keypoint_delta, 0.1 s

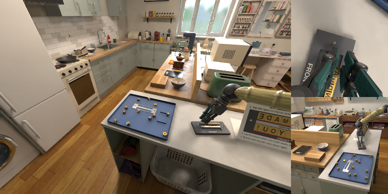R 391 552 516, -36 93 0, 1 0 100, 13. Base. Camera 1507, 0 59 81, 100 0 0

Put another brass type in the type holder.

R501503500500499504500499495 B500500500
